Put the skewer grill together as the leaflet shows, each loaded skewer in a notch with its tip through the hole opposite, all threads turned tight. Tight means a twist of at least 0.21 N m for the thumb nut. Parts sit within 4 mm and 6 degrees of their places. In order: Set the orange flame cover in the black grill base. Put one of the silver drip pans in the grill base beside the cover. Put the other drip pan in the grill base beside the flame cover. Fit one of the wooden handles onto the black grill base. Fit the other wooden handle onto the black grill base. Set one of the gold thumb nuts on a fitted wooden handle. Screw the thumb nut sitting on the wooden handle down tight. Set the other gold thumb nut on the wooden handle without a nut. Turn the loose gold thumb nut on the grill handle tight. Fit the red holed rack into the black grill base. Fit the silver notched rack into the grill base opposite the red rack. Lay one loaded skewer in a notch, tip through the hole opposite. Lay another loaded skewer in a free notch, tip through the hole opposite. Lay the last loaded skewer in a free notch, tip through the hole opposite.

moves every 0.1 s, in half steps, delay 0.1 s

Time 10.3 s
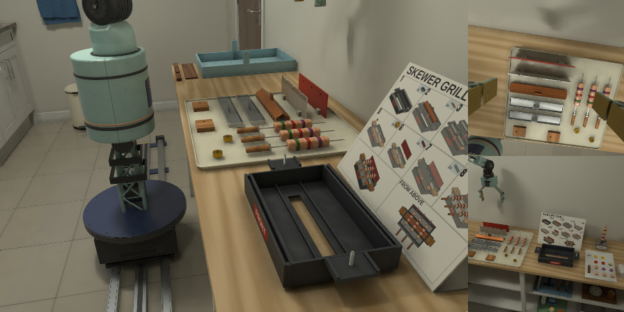C527 R561535580500600500518500402176e462397615

hold
R494506499500508500500
R486514500500522500500
R474524499500542500500
R463532502500558500460
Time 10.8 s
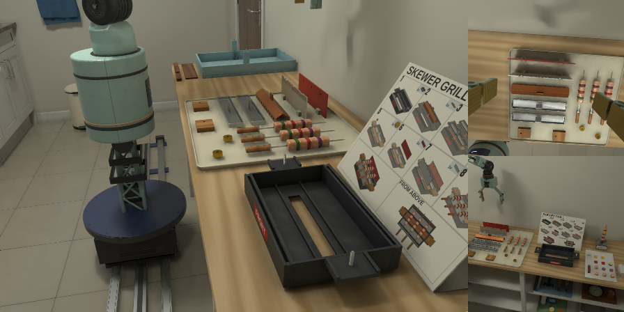C527 R559537580500600500507500400176e462397615

R457538501500568500460
R453542500500572500460
R453542500500572500460
R453542500500572500460
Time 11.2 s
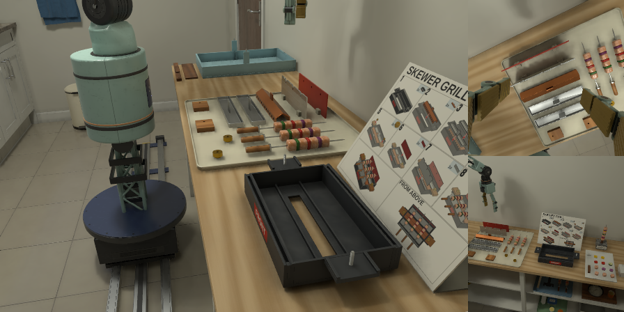C527 R550546580500600500457500410133e459395614

R453542500500572500460
R451542500500574502460
R453540500500572502460
R457540501500568502460
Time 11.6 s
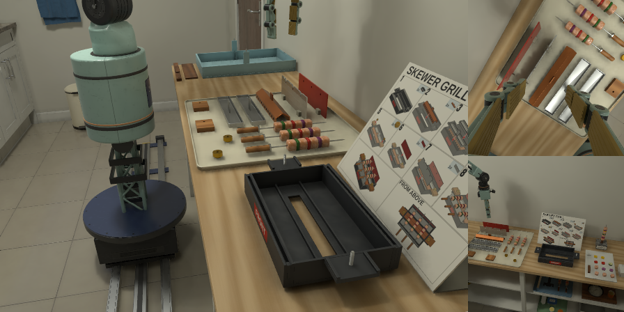C527 R540555579500600500416500446075e456394613

R464532500502556500472
R474522499500540500500
R484512499500522502500
hold
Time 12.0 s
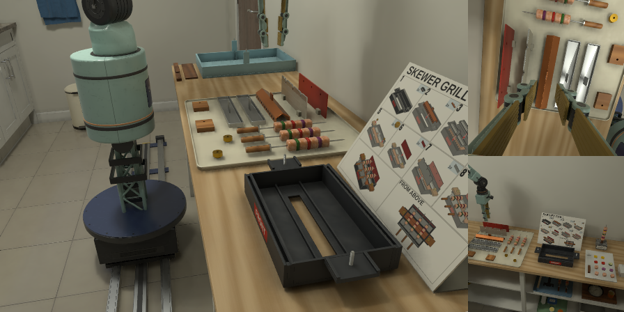C527 R533561579501600500402501481040e455394612

hold
hold
R502500500500500500500
R500504500
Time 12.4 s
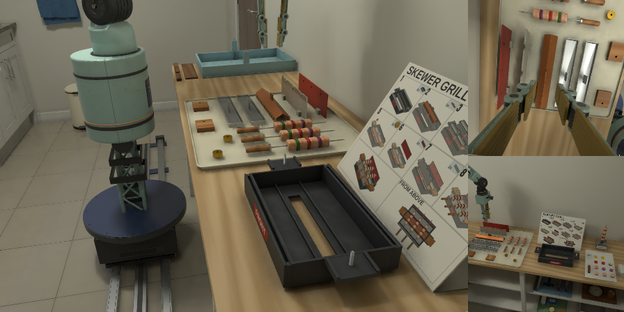C527 R532562579500600500402500482040e455394612

R500514500e500514500
R500528500e498530500
R500542500e500542500
R500550500e504546499
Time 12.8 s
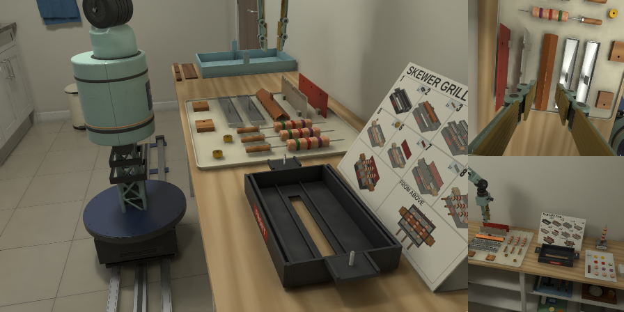C527 R533566580500600500402500482040e456397612

R500552500e504546499
R500548500e502544498
R500542500e500542500
R500540500e498540500
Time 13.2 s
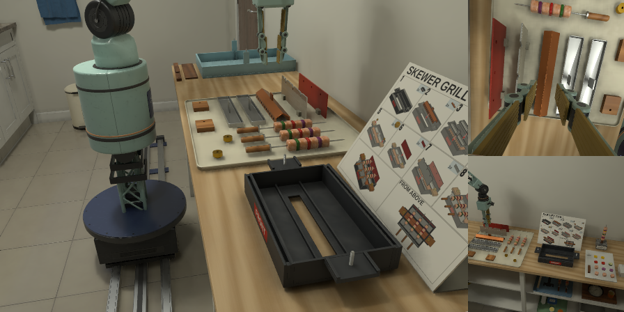C527 R532577579500600500402500482040e456407612

R500540500e498540500
R500540500e500540500
R500540500e498540500
R500540500e498540500
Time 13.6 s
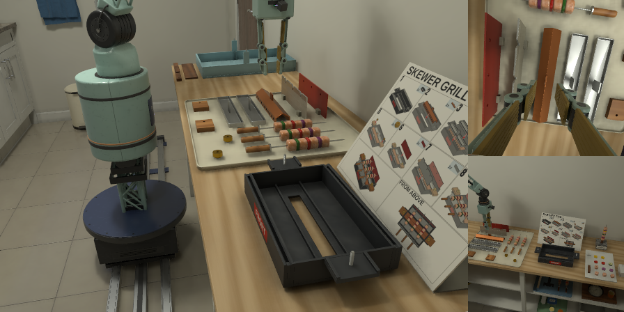C527 R533586579500600500402500482040e456416612

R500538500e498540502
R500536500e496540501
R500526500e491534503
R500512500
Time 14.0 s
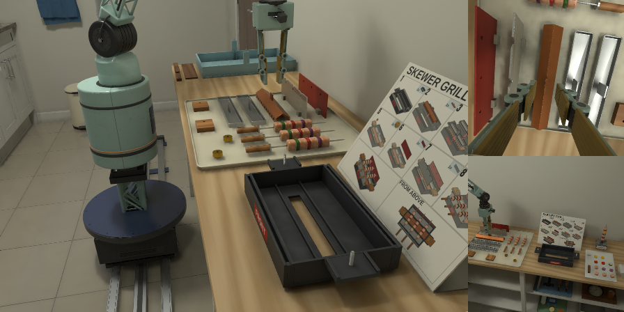C527 R532594580500600500402500482040e456424612

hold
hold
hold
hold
